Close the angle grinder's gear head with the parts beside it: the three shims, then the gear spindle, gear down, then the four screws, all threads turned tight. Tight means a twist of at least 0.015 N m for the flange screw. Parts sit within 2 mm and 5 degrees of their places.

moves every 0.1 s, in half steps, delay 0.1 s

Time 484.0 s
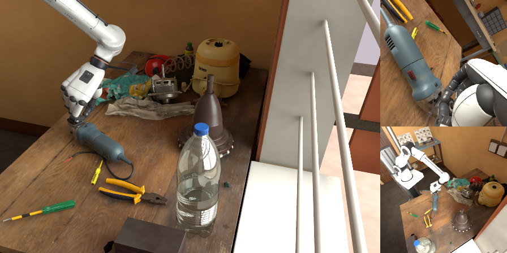C535 R412671507472596510465500406000t524555655i526577656m510561594r486557584l469558575e364541501

R498496501500430500500i499502500m500500503r500500502l500499502
R500498502500424500500m499500507r500500503l501497504
R498498501500426498500m499500507l501498504
R497498503500430498500m499501506r500500503l501498504
R496498501500456498500m500500503r500500503l500500502
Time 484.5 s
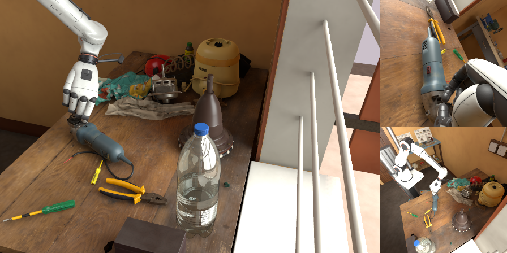C535 R412671507472596492531501405000t524553655i526580657m509560601r486557588l470556580e354533504

R498498500m500501503r500500503l500500503
Rr500500503
R498498500498500500500m500501502r500500503l501500503
hold
Rl500500501
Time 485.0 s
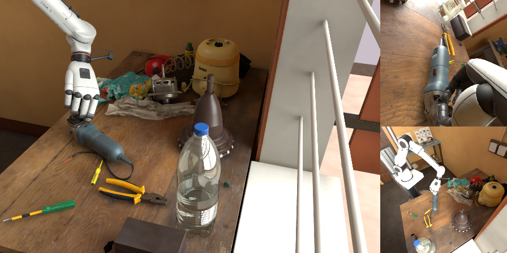C535 R412671507473596487543500410000t524553655i526580657m509561604r486557593l470555584e352533504

Rt500503500i500497500r499501501
R499498496500502500500t500505500i501495500m499501501
R499498496500510500500t500505500i501495500
R499498496500534498500t500500499i501499500
R499500496500560498500t501502498i500498498m500500499r500500499l501500499
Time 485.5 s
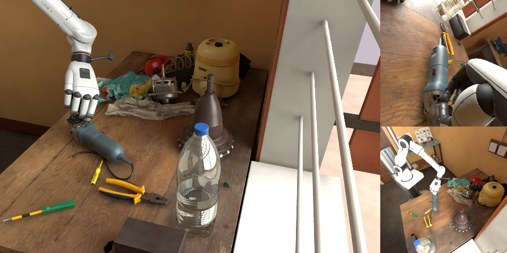C535 R412671507473596489537500407000t524556656i527577658m508562605r486557594l469555585e354534504

R499500494502572500500t501504497i500495497m501500495r500500496l501501496
R499500496502574500500t501506497i500494496
R497500495500576500500m500500495r500500496l501501496
R497498495500570502500i501494497m500500496r500500496l501501496
R497498495501542502500m500500496r500501496
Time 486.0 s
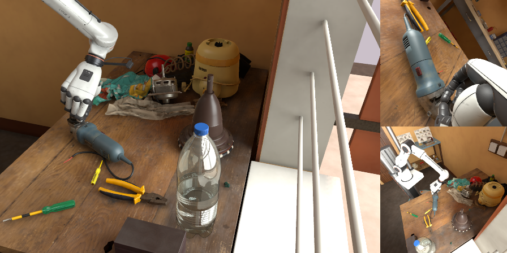C535 R412671507473596508470499404000t524556654i526577657m509562599r486557589l470556580e365542500

Rm500500496r500501496l500501497
R498500500502502500500m500500496r500501496l500501497
Rm500500496r500501496l500501497
Rm500500496r500501496l500501497
Rt501505498i501496498r500501498
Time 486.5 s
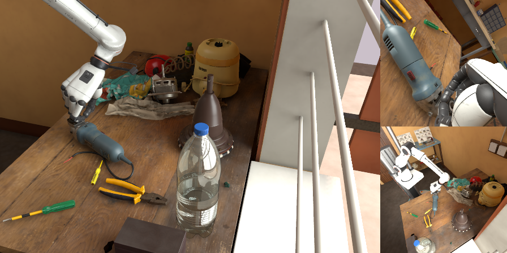C535 R412671507474596512458500409000t524556655i526577657m509562593r486558582l469558574e366543499

R499498498500498500500t500502499i500498499m500500501r500500501l500500501
R499498498500490500500t500499500i500501500m500500503r500499502
R498500500500466500500t500498500
R500500500500440500500t500498500i500502500r500500501
R498498501500426500500i500502500m500500503r500500503l500499502
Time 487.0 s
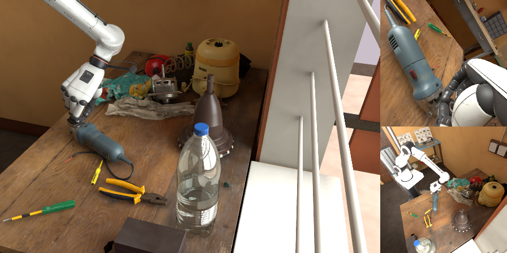C535 R412672507471596507475500403000t524554655i526578657m509562594r486558583l469558575e363541502

R500496502500424498500m500500507r500499506l501498505
R500496502500424498500m500500507r500499506l500500504
R497498503500428498500m499500507r500500506l500501504
R498498501500456498500m499500503r500500503l500500502
R498498500m500500503r500500503l500500502
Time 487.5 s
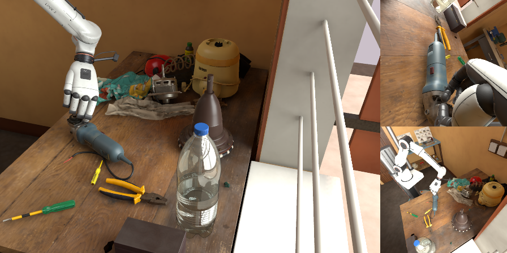C535 R411672507473596488542501409000t524554654i526580657m509562603r486557591l469558581e352532504

Rm500500502l500499502
R499498498498500500500m500500502
Rl501499501
Rl501499501
Rt500503500i500497499r500500501l501499502
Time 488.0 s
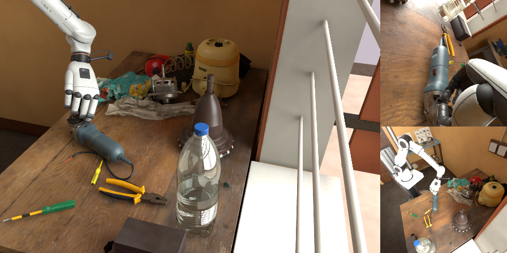C535 R412671507474596487544500410000t524554655i526580657m509561605r486557593l470556583e352532504

Rt500505500i500494500
R499498498502508500500
R499498498500534498500t500500499i500500499
R499500496500562498500t501502498i501498497m500500499r500500498l500500499
R499500494500572500500t501504497i501496496m500500495r500500496l501500496
R499500494501576502500t501505497i501495497r500500496
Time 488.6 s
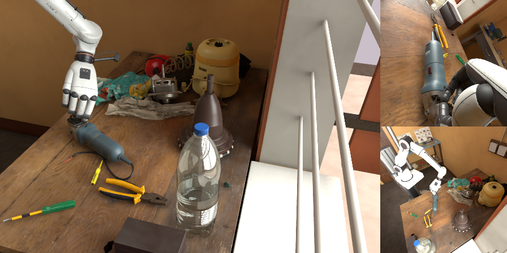C535 R412671507472596496513500401000t524555654i526577656m509561604r486557593l470556584e358537504

R497500493501578502500m500500495r500500496l501501496
R497498493500570500500m500500496r499500496l501501496
R499498496500546500500t501506498m500500496r499500496
Rm500500496r500501496l500501497
Rm500500496r500501496l500501497
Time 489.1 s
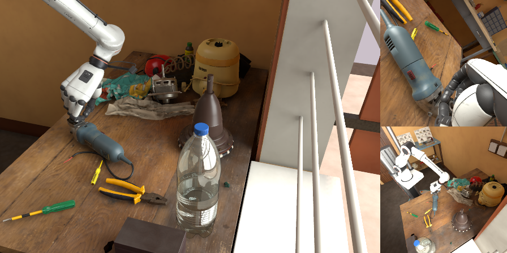C535 R411671507474596512458500409000t524556654i526577656m509562596r486557586l470557578e366542499

Rm500500496r500501496l500501497
Rt501504498i501496498
R499500498502498500500t500501499i500499499m500500501r500500501l500500501
R499500498500492500500t500499500i500501500m500500503r500500503
R500500498500466500500t500498500i500502500
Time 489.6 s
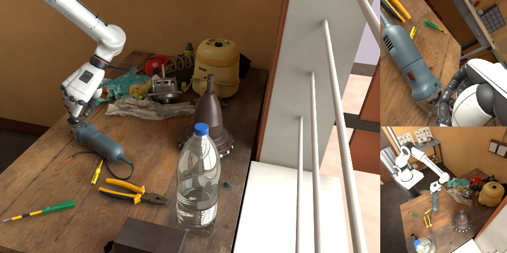C535 R412671507473596512459500409000t524555654i526577656m509562593r486557583l469558575e366542500

R500498500500438500500r500500501
R498498501500426500500m500500503r500500502l500499502
R499496504500422500500i499501500m500500506r500500503
R499498504500422500500m500500503l500499502
R498498501500428498500m500500503r500500503l500500502
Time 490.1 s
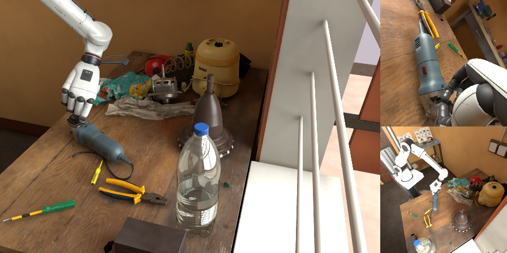C535 R412671507470595495519500402000t524554654i526580656m509561599r486557587l469557578e356535504

R496498501500456498500m500500503r500500503l500500502
Rm500499504r500500503l501500502
R498498500500498498500m499500503r500500503l501500502
R499498498m499501503r499500503l500500502
Rl500500502
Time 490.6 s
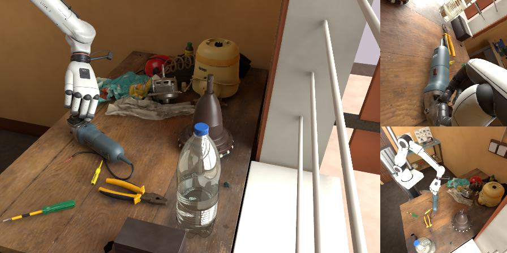C535 R412671507474596487545500410000t524554654i526580656m509561603r486557592l470557581e352532504

Rt500502500i500497500m500501502r500500502l501499503
R499498498500502500500t500505500i500495500
R499498498500508500500
R499500496500534500500t500499500i500498500
R499500494500562500500t501501498i501498498m500501500r500500499l500500499
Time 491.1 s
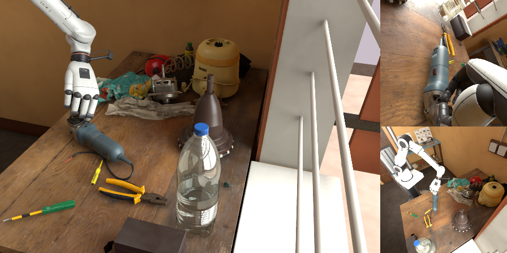C535 R412671507473596489539500408000t524556655i526578657m509561605r486557594l470556584e354534504

R499500494500576500500t501504497i501496497m500500496r500500496l500500497
R499498496500578500500t501506497i501495497m500500495l501500496
R499498496500578500500m500500495r500500496l501501496
R497498495500572500500m500500495r500500496l501501496
R497498495501544502500m500500496r500500496
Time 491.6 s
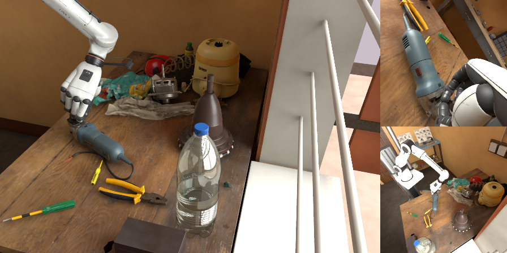C535 R412671507473596508470500405000t524555654i527577656m509562599r486557589l470556580e365542500

R499498498501516502500m500500496r500501496l500501497
Rm500500496r500501496l500501497
Rm500500496r499501496l500501497
Rt501504498i501496498
R499498498502498500500t500502499i500499499m500500501r500500501l500500501
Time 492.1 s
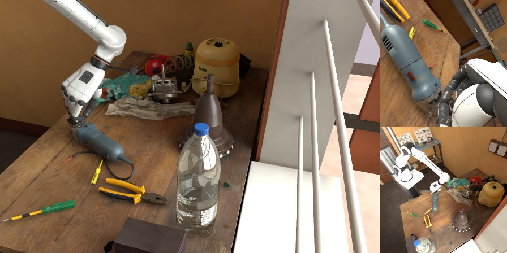C535 R412671507474596512457499410000t524555654i526577656m509562592r486558583l470558575e366543499

R499498498502490500500t500499500i500501500m500500503r501500503
R500500500500464500500t500498500i500502500
R500500502500438498500r500500501
R498498501500426498500m500500502r500500501l500499502
R500496502500422500500i499501500m500500503r499499503
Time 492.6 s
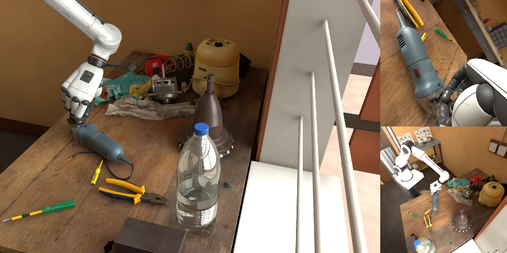C535 R412672507471596504489501401000t524554655i527579656m509562595r487558585l470558576e360539503

R499496504498420500500m500501505r499499506l500500504
R498498501499426498500m500502505r499500506l500500504
R496498501500456498500m499501505r500500503
Rr500500503l500500502
Rm500500503l500500502
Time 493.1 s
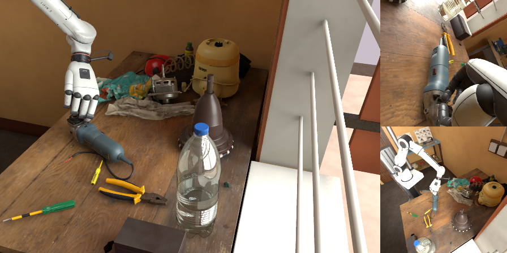C535 R412671507473596487545500411000t524553654i526580657m509563602r486557592l469557581e352532504

Rm500500502r500500501
Rt500503500i500497500m500499503l501498502
Rt500505500i500495500
R499498498500508500500l501499501
R499498496500536500500t500499500i500499500
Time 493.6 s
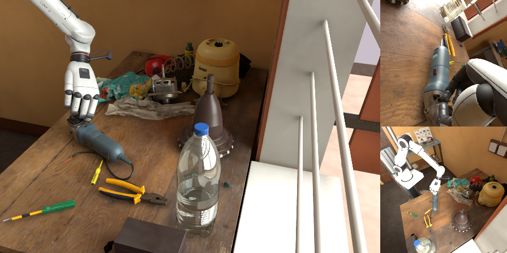C535 R412671507473596487543500410000t524556655i526578657m509561605r486557594l470555584e352532504

R499500494500564498500t501501498i501498498m500500499r500500499l500500499
R501500494500576500500t501504497i501496497m500500496r500500496l500501497
R499500494500578500500t501507497i501494497m500500495r500500496l501501496
R499498496500580500500m500500495r500500496l501501496
R497498495502572500500m500500495r500500496l501501497
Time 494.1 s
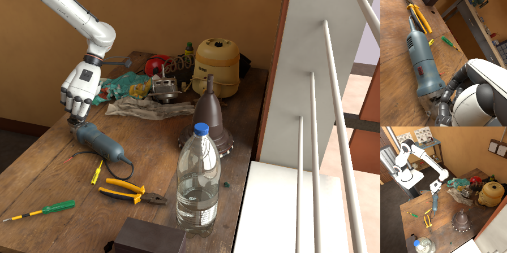C535 R412671507473596506476499403000t524556655i526577657m509561600r486557589l470557580e363541502

R497500495501546502500m500500496r500501496l501501497
R499498498501516502500m500500496r500501496l500501497
Rm500500496r500501496l500501497
R499500498m500500496r500501496l500501497
Rt501505498i501496498
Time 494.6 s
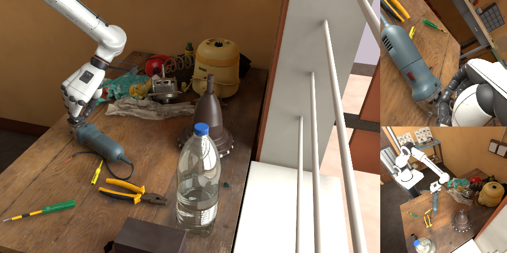C535 R412671507474596512457500410000t524556655i526577657m509562593r486558583l470558575e366543499

R499498498500498500500t500502499i500498499m500500501r500500501l500500501
R499500498500492500500t500499500i500501500m500500503r500499503
R498500500500464500500t500498500i500502500
R500498502500436500500t500498500i500503500r500500501
R497498503500424500500m500500502r500500502l500499502
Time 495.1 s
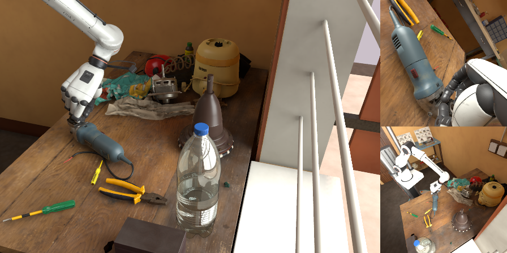C535 R412672507471595505482500402000t524554655i526579657m509562595r486557585l469558576e363541502

R500498502500422498500m500499504r500500503l501497504
R500498502500422498500t501500500m500500507l501498505
R497496503500426498500m500501507r499500503l501499505
R498496501500454498500r499500503l500500503
R498498500500484498500m499501503r500500503l500500503
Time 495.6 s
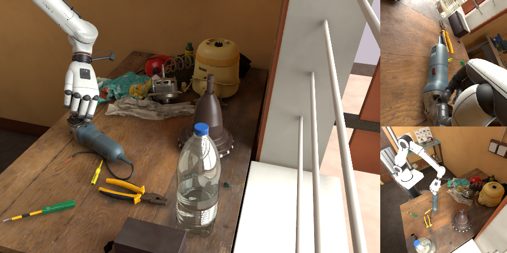C535 R412671507474596487545500410000t524554655i526580657m509562603r486557590l470556583e352532504

Rr500500503
Rr500500503
Rt500503500i500497500m500500501
R499498498500502500500t500505500i500495500
R499498498500510500500t500505500i500495500
R499498496498536500500t500500499i500499499
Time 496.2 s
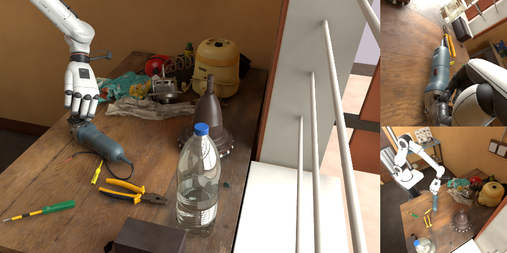C535 R412671507474596487545500410000t524556655i526578657m509562605r486557593l470556584e352532504

R499498494498564500500t501502498i501497498m500500498r500500499l500500499
R499500494500576500500t501504497i501495497m500499495r500500496l501500496
R499500494502580500500t501506497i501495497
R497500493502582500500i501495497m500500495r500500496l501501496
R497500495502576500500m500500495r500500496l501501496
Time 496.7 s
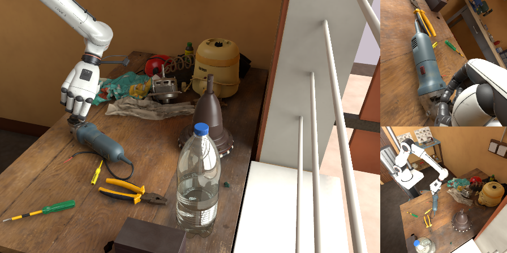C535 R411671507472596504483500401000t524556655i527577657m509561601r486557590l470556581e363541501

R499500496501546502500m500500496r500501496
R499500498501516502500m500500496r500501496l500501497
Rm500500496r500501496l500501497
Rm500500496r500501496l500501497
Rt500505498i500496498
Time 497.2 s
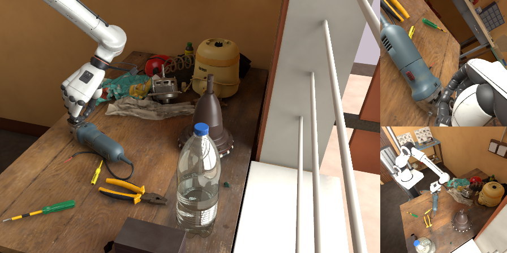C535 R412671507474596513456500410000t525556655i527577657m509561593r486558583l470558575e366543499

R499498498500498500500t500502499i500499499m500500501r500500501l500500501
R499498498500490500500t500499500i500501500m500500503r500499503
R500500500500464500500t500498500i500501500
R500500500500438500500t500498500i500502500r500500501
R498498501500424500500i500502500m500500502r500500502l500499502
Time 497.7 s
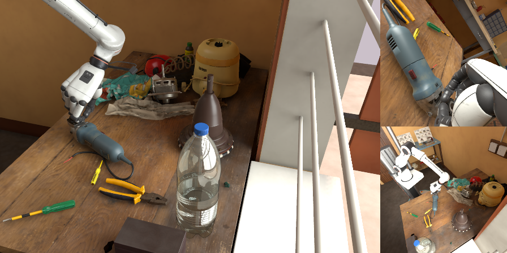C535 R412672507471595508474500403000t524554655i527578657m509561594r487557584l469558576e363541502

R500496502500420498500m500500506r500499503l501498504
R499496504500420498500m500500507l501498505
R497498503500426498500i499500500m500501507r499500503l501499505
R498498501500454498500m500500503r499500503l500500503
Rm500500503r500500503l500500503
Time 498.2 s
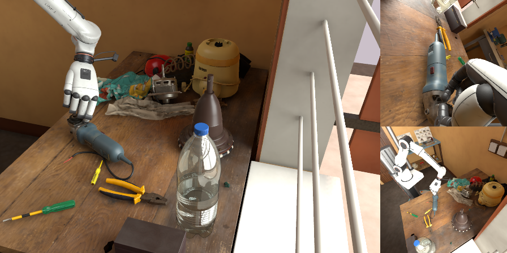C535 R412672507473595488543501410000t524554655i526580657m509561603r486556589l470556582e352532504

Rr500500503
hold
Rr500501502
Rt500503500i500497500r500501502
R499498498500502500500t500505500i501495500
R499498498500508500500i501495500
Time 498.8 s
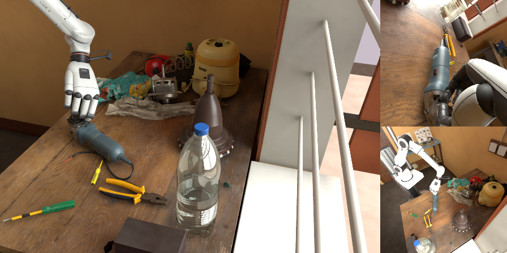C535 R412671507474596487545500411000t524556655i526578657m509561605r486557594l470556584e352532504

R499498496498536500500t500500499i500499499
R499500496498564500500t500502498i500498498m500501499r500500498l500500499
R499500496500576500500t501505497i501496497m500500496r500500496l501500496
R497500493502580500500i501495497m500500495r500500496l501501496
R497500493502578500500t501506497m500500495r500500496l501501496
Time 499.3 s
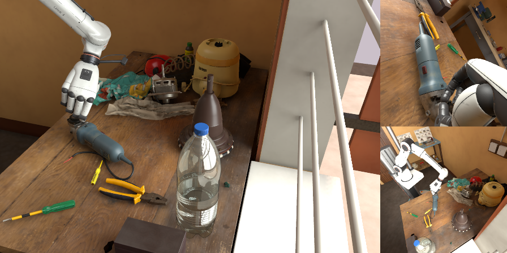C535 R411671507472596502491500400000t524556655i527577657m509561601r486557590l470556581e361539503

R497500495502574500500i501494497m500500495r500500496l501501497
R499500498502548500500m500500496r500500496l501501497
Rm500500496r500501496l500501497
Rm500500496r500501496l500501497
R499498498500500502500m500500496r499501496l500501497
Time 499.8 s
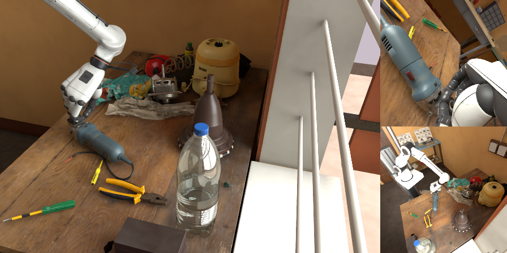C535 R412671507474596513456500410000t524556655i527577657m509562594r486558584l470558576e366543499

Rm500501496r499501497l500501497
hold
Rt501505498i501496498r500501499
R499500498500498498500t500502499i500499499m500500501r500500501l500500501
R499500498500490498500t500499500i500501500m500499502
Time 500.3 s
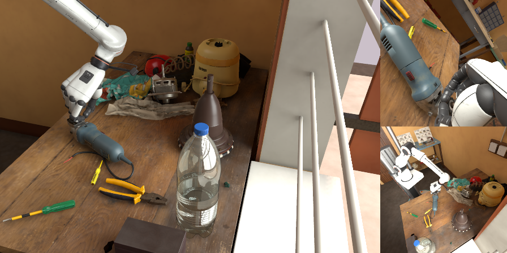C535 R412671507474596512457500410000t524556655i527577657m509563590r486559581l469559573e366543499

R499500498500464500500t500498500
R500500500500436500500i500502500
R497498503500424500500m500500501l501499501
R499496504500420500500m500500506r500498504l501497504
R500496502500420500500t500499500m500500509r500497505l500499503
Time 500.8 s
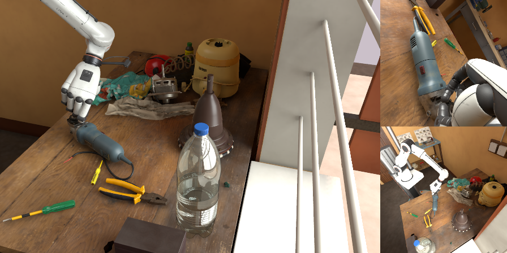C535 R412672507471596497511500401000t524554655i526580657m509562594r486558583l469557576e358537504

R498496501500424500500m499500509r500499508l501497504
R496498501500454498500i499500500m499500507r500501505l501498504
Rm500500503r500501505l501498504
R498498500499498498500m500500502
Rm500501501l500500502
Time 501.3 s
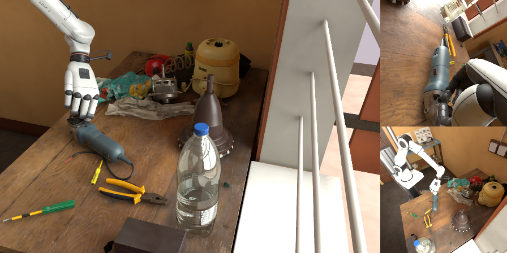C535 R412671507474596487546500411000t524553655i526580657m509561604r486557592l470554582e352532504

Rl500501502
Rt500503500i500497500m500501501r500500501l500501502
R500500498502502500500t500505500i501495500
R500500498502510500500i501495500
R499498496500536500500t501500500i500499500
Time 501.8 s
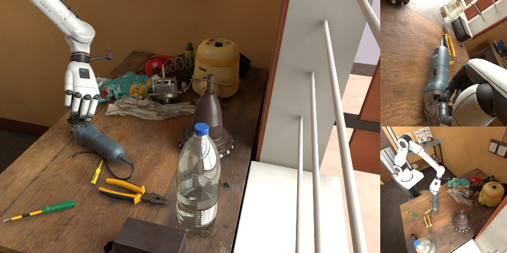C535 R412671507474596488543500410000t524556655i526578658m509562605r486557594l469555584e352532504

R497498493498562500500t500502498i500498498r500501499
R499500494500576500500t501504497i501495496m500500496r500501496l501501497
R499500496500580500500t501506497i501494497r500500496l501501496
R497498495500580500500m500500495r500500496
R497498495502574500500m500500495r500500496l501501496
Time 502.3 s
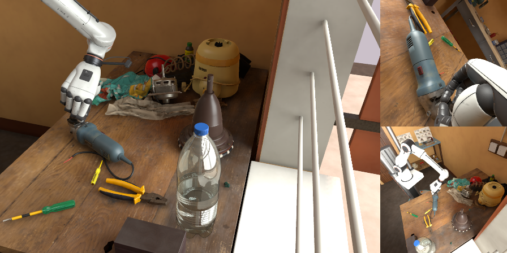C535 R411671507473596506475499403000t525556655i526577657m509562601r486557589l470556581e363541502

R497500495502546500500r500500496
Rt500506497m500500496r500501496l500501497
Rm500500496r499501496l500501497
hold
Rt501505498i501496498m500500498r500500498l500500498
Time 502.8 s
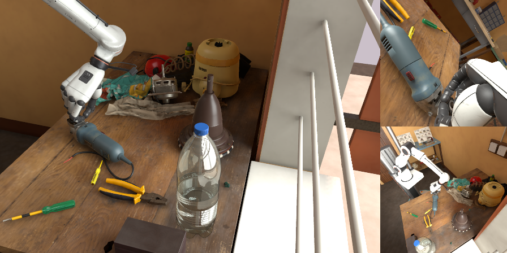C535 R411671507474596512456500410000t525556655i526577657m509562594r486558583l470558575e366543499

Rt500502499i500499499m500500501r500500501l500500501
R499500498500490500500t500499500i500501500m500500502
R500500500500464500500t500498500r500500502
R500498502500436500500t500497500i500502500
R500498502500422500500t500499500i500503500m500500503r500500502l501499502
R500498502500420500500r500500504l500499502
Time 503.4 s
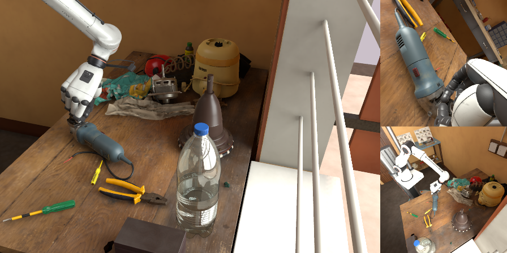C535 R411672507471596504488500401000t525553655i526579657m509562595r486558585l469558577e361539503

R497498503500420500500m499501505r500499506l500499502
R497496503500426498500m499501505r500499506l500500502
R498496501500454498500i500499500m500500503r500500503l500500502
Rm500500503r500500503l500500502
Rm500500503l500500502
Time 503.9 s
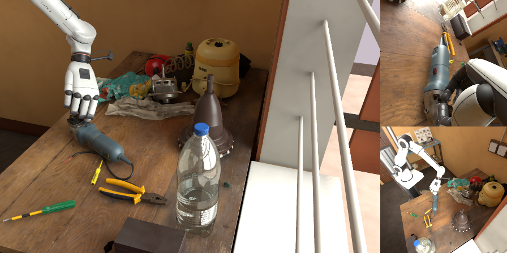C535 R411671507473596487545500411000t525553655i526581657m509563602r486557592l469557580e352532504

Rl500500502
Rt500503500i500497500m500499502l501498503
Rt500505500i500495500
R499498498500508500500t500505500i500494500l501499502
R499498496500536500500t500500499i500499499
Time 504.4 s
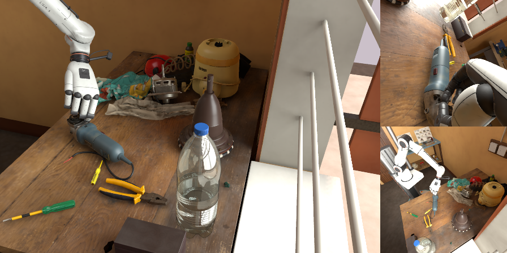C535 R412671507474596487543500410000t525556656i526578658m509561605r486557594l470555584e352532504

R499500494500564500500t500502498i501496497m500500499r500501498l500501499
R499500494500576500500t500505497i501495496m500500495r500500496l501500496
R499500496500578500500t501506497i501494497r500500496l501501496
R497500495500580500500t501507497m500500495r500500496l501501496
R497498495500574500500m500500496r500500496l501501496
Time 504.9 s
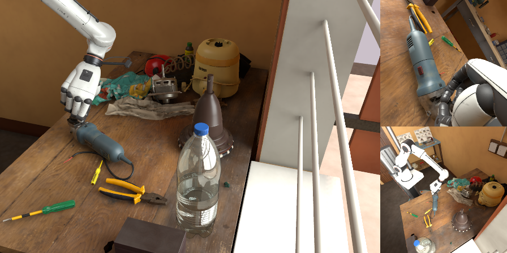C535 R411672507473596506476499403000t524556655i526577657m509562600r486557589l470556580e363541501

R497498495502546500500m500500496r500500496
Rm500500496r499501496l500501497
R499500498501502502500m500500496r499501496l500501497
Rm500500496r500501496l500501497
Rm500501496r500501497l500501497
